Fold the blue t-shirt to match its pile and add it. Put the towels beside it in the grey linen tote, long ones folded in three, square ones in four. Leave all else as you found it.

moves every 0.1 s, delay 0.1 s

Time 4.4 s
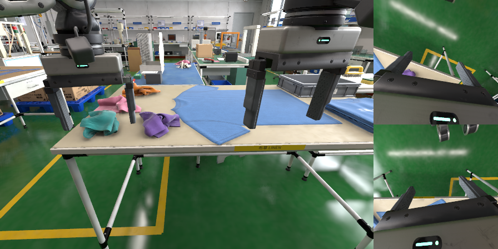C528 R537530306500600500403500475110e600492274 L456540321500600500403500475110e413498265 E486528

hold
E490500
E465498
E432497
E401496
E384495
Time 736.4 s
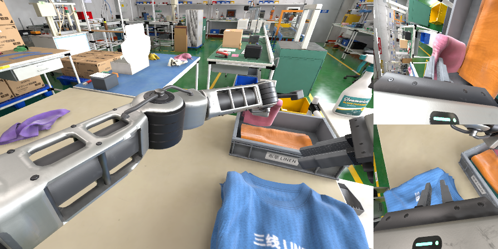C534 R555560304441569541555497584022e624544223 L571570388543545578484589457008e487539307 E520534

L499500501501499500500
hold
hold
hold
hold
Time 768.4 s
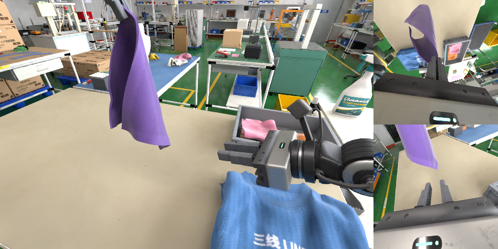C534 R518563313423536553557501582022e614560238 L471503336538592509555470577003e407496294 E520534

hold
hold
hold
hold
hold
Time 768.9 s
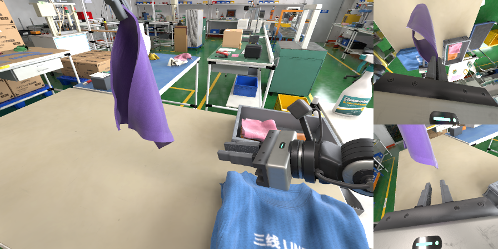C534 R518563313423536553557501582022e614560238 L471503336538592509555470577003e407496294 E520534

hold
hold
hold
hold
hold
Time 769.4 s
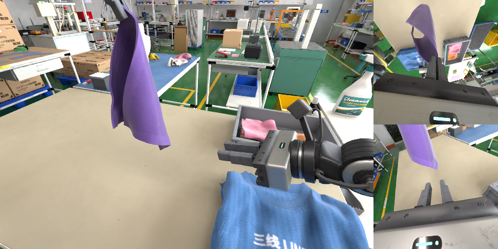C534 R518563313423536553557501582022e614560238 L471503336538592509555470577003e407496294 E520534

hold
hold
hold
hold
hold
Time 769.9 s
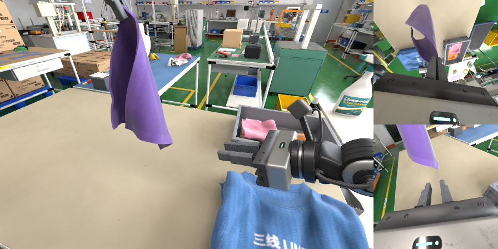C534 R518563313423536553557501582022e614560238 L471503336538592509555470577003e407496294 E520534

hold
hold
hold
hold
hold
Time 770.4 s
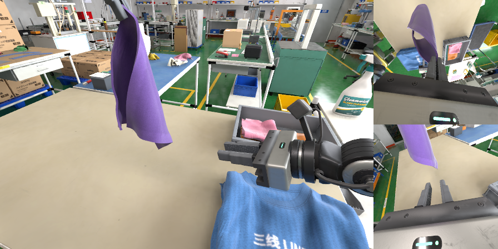C534 R518563313423536553557501582022e614560238 L471503336538592509555470577003e407496294 E520534

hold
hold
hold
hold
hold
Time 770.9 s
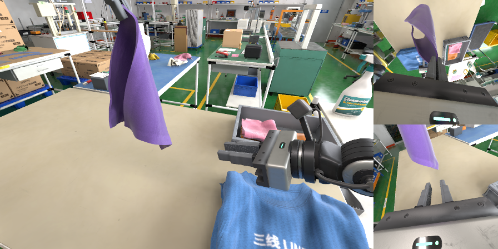C534 R518563313423536553557501582022e614560238 L471503336538592509555470577003e407496294 E520534

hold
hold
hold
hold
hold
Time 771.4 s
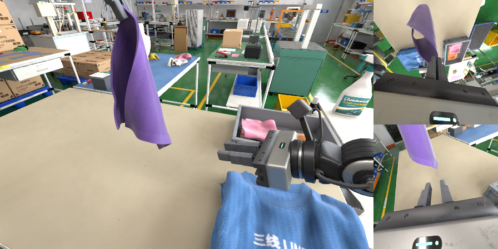C534 R518563313423536553557501582022e614560238 L471503336538592509555470577003e407496294 E520534

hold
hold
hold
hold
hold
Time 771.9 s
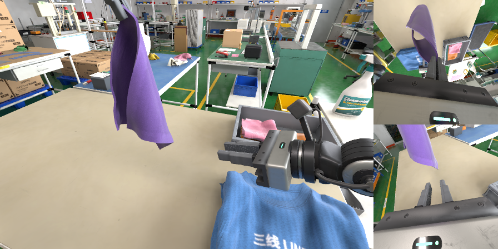C534 R518563313423536553557501582022e614560238 L471503336538592509555470577003e407496294 E520534

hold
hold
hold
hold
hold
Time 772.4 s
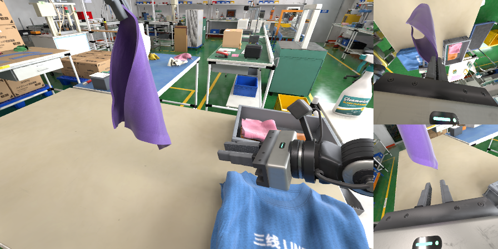C534 R518563313423536553557501582022e614560238 L471503336538592509555470577003e407496294 E520534

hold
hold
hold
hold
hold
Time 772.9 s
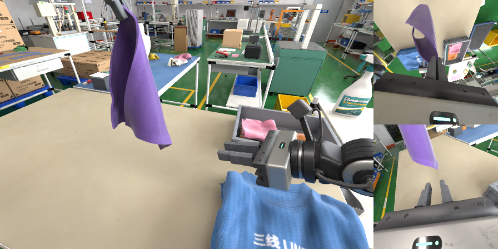C534 R518563313423536553557501582022e614560238 L471503336538592509555470577003e407496294 E520534

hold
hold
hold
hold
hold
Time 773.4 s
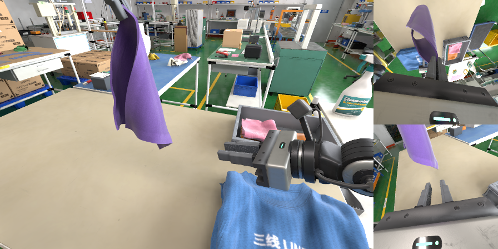C534 R518563313423536553557501582022e614560238 L471503336538592509555470577003e407496294 E520534

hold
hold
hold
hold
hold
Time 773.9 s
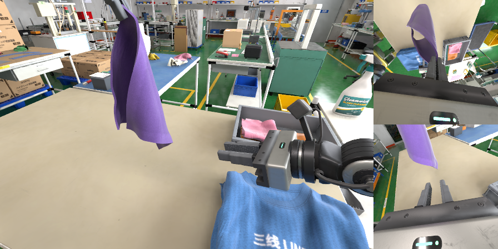C534 R518563313423536553557501582022e614560238 L471503336538592509555470577003e407496294 E520534

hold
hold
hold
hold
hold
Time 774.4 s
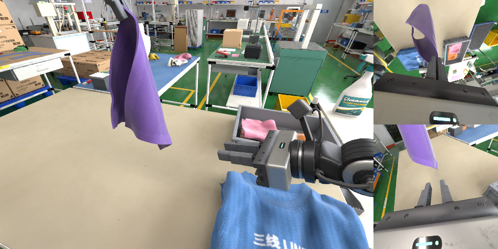C534 R518563313423536553557501582022e614560238 L471503336538592509555470577003e407496294 E520534

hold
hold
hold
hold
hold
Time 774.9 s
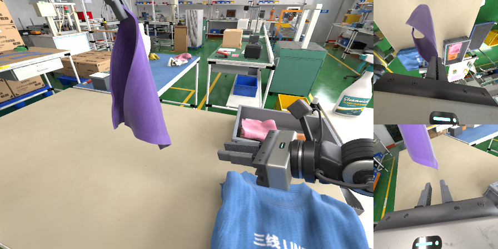C534 R518563313423536553557501582022e614560238 L471503336538592509555470577003e407496294 E520534

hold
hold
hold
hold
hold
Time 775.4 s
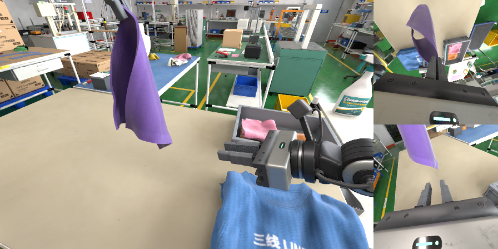C534 R518563313423536553557501582022e614560238 L471503336538592509555470577003e407496294 E520534

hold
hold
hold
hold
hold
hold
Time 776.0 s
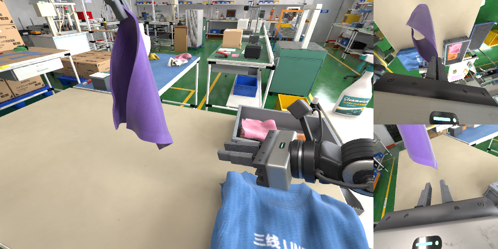C534 R518563313423536553557501582022e614560238 L471503336538592509555470577003e407496294 E520534

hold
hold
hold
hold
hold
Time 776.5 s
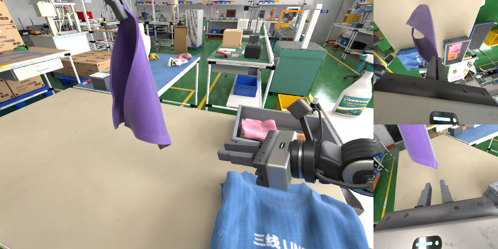C534 R518563313423536553557501582022e614560238 L471503336538592509555470577003e407496294 E520534

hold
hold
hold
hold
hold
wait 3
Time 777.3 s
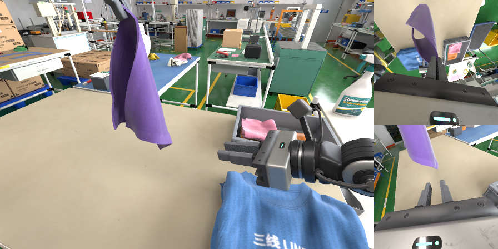C534 R518563313423536553557501582022e614560238 L471503336538592509555470577003e407496294 E520534

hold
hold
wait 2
L500500501500500501500
L500501501500501502500
L501502501499502503500
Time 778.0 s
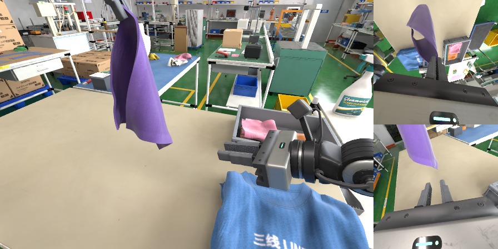C534 R518563313423536553557501582022e614560238 L471503337537592509556470577003e408496294 E520534

L501502501499503504500
L501503502499505506500
L501504502499506508500
L502505503499507510500
L502505503499509511500e517489502
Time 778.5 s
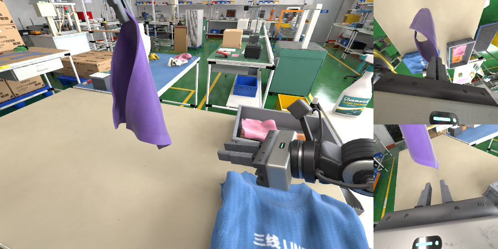C534 R518563313423536553557501582022e614560238 L472505337528596505565478573003e413493296 E520534

L502506504499510512500e519486500
L502506504499510513500e520486499
L502507504499510513500e521486499
L502507504499510513500e521487499
L501506504499511513500e522489499
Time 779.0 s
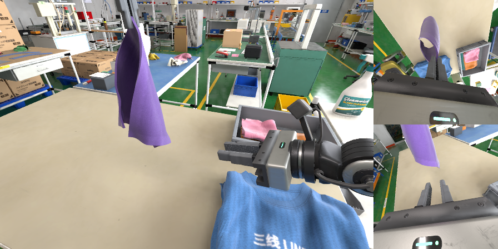C534 R518563313423536553557501582022e614560238 L473508340506600499580495560003e424486296 E520534

L501506504499511513500e522491500
L502507504499510513500e522491499
L502507504499510513500e522490498
L502506504498510513500e522491497
L502506504498510512500e522492497
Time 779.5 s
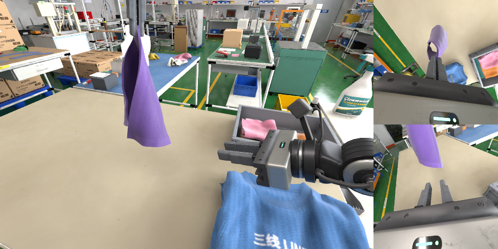C534 R518563313423536553557500582022e614560238 L474512342482598498589517543003e436481295 E520534

L502506504499510512500e520494497
L501505504499510512500e518497498
L501505503499509510500e516498499
R500500500 L502505503499507508500e513498499
L501504502500505507500
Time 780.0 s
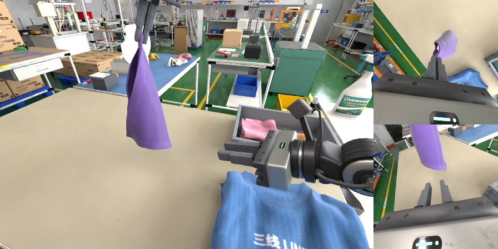C535 R518563313423536553557501582022e614560238 L474515344463593501589536527003e445479294 E520534

L501503501500504506500
L501502501499503504500
L500501501499502502500
L500500501500501501500
L500500500
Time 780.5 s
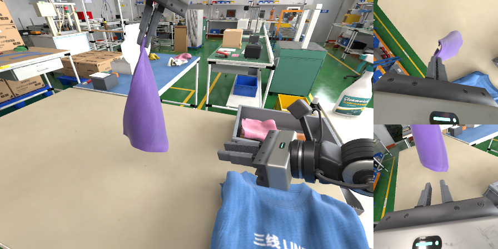C535 R518563313423536553557501582022e614560238 L475516344456590502588543522003e447479295 E520534

hold
hold
hold
hold
hold
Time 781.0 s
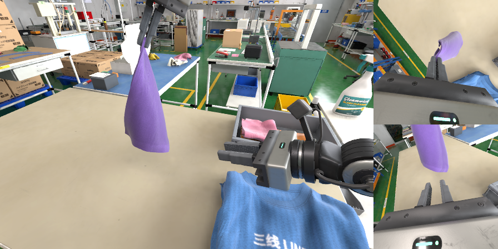C534 R518563313423536553557501582022e614560238 L475516344456590503588543522003e447479295 E520534

hold
hold
hold
hold
hold
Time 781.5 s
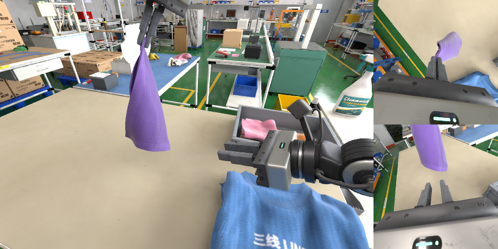C534 R518563313423536553557501582022e614560238 L475516344456590503588543522003e447479295 E520534

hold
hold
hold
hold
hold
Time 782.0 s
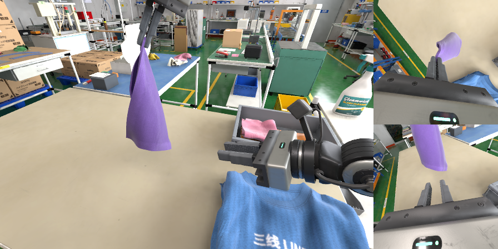C534 R518563313423536553557501582022e614560238 L475516344456590503588543522003e447479295 E520534

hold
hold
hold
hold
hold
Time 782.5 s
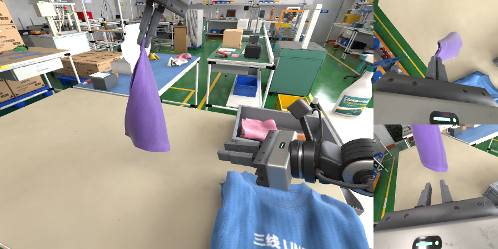C534 R518563313423536553557501582022e614560238 L475516344456590503588543522003e447479295 E520534

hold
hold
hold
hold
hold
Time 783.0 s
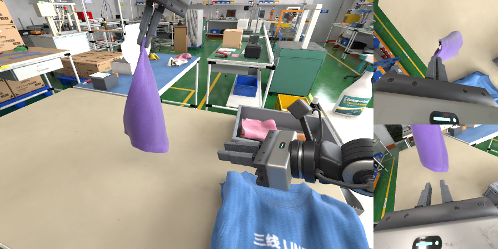C534 R518563313423536553557501582022e614560238 L475516344456590503588543522003e447479295 E520534

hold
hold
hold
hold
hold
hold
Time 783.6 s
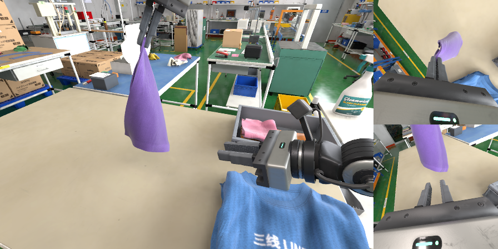C534 R518563313423536553557501582022e614560238 L475516344456590503588543522003e447479295 E520534

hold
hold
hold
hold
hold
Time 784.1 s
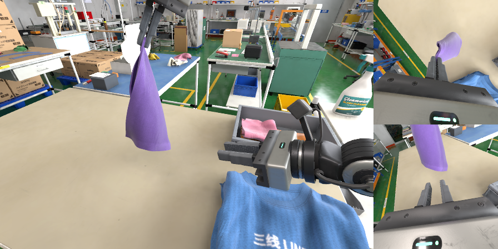C534 R518563313423536553557501582022e614560238 L475516344456590503588543522003e447479295 E520534

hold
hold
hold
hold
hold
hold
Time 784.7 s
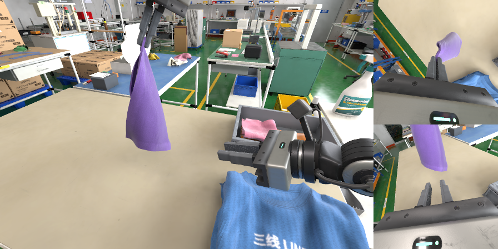C534 R518563313423536553557501582022e614560238 L475516344456590503588543522003e447479295 E520534

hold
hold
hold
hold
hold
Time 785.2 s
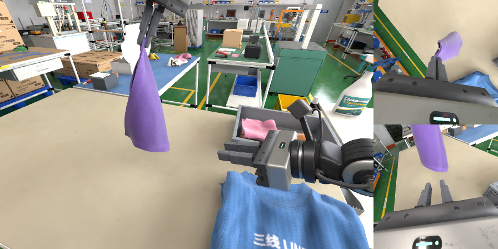C534 R518563313423536553557501582022e614560238 L475516344456590503588543522003e447479295 E520534

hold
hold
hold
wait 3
L499500500501499500500
L499499499502497500500
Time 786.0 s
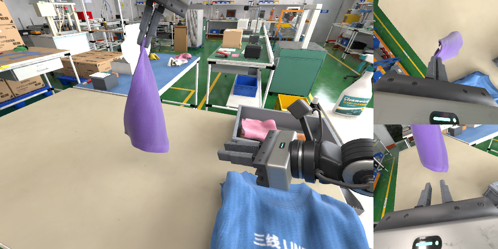C534 R518563313423536553557501582022e614560238 L475516344456590503588543522003e447479295 E520534

L499498499503496500500
L499498499503495499500
L498498499504493499500
L498498498506491499500
L498498498507490499500
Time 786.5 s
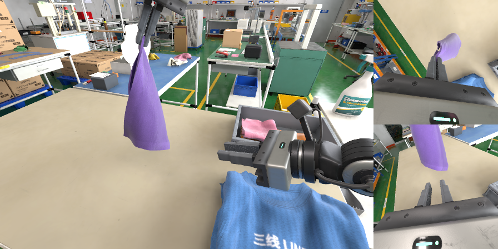C535 R518563313423536553557501582022e614560238 L474515344457590504585540533003e445478293 E520534

L498497498507489499500
L497497498507489499500
L498497498508488498500
L498497498508488498500
L498497498508488498500
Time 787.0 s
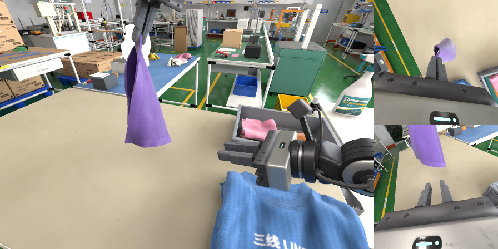C534 R518563313423536553557501582022e614560238 L473514343458590508577531555003e443476291 E520534

L497497498507489498500
L497497498507489499500
L497497498507489499500
L498498498506491499500e499495492
L499498498505492499500
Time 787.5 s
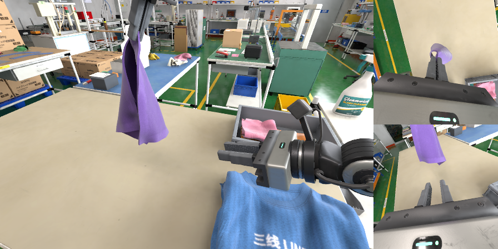C534 R518563313423536553557501582022e614560238 L472512342458590511565521573003e441474288 E520534

L499498499505493499500
L499499500504495499500e495501501
L499499500502497499500
L500500499501498500500e496503504
hold
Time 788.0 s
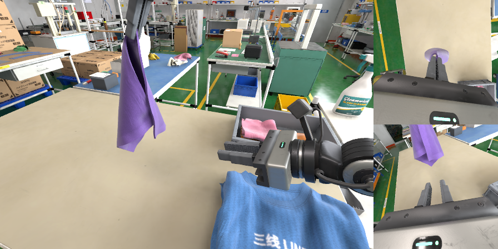C535 R518563313423536553557501582022e614560238 L471511341459590513558515580003e440474288 E520534

L500500500
hold
hold
hold
hold
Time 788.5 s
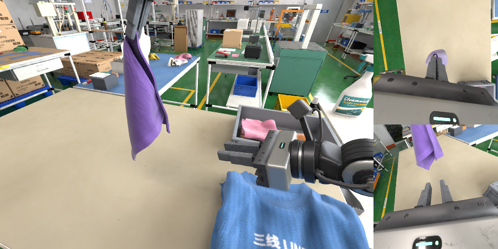C534 R518563313423536553557501582022e614560238 L471512341458590513558515580003e440474288 E520534

hold
hold
hold
hold
hold
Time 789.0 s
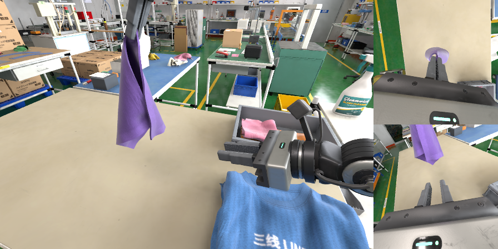C534 R518563313423536553557501582022e614560238 L471512341458590513558515580003e440474288 E520534

hold
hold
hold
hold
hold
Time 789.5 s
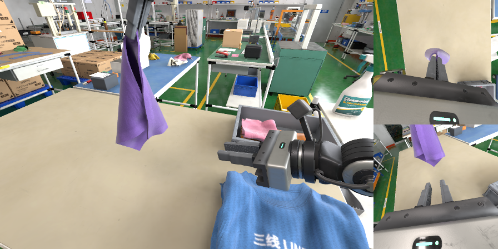C534 R518563313423536553557501582022e614560238 L471512341458590513558515580003e440474288 E520534

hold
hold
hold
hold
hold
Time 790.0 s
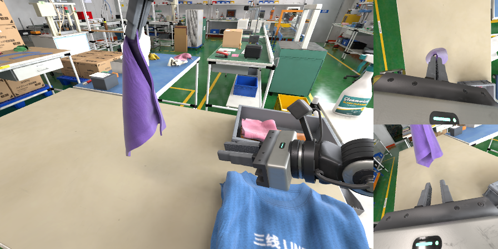C534 R518563313423536553557501582022e614560238 L471512341458590513558515580003e440474288 E520534

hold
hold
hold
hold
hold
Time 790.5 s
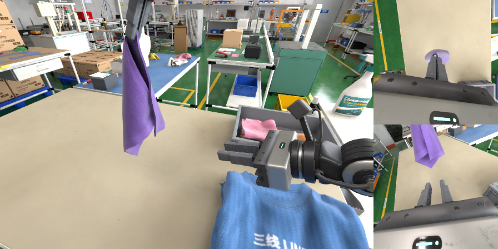C534 R518563313423536553557501582022e614560238 L471512341458590513558515580003e440474288 E520534

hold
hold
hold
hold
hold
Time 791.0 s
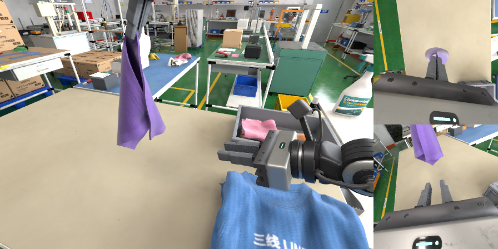C534 R518563313423536553557501582022e614560238 L471512341458590513558515580003e440474288 E520534

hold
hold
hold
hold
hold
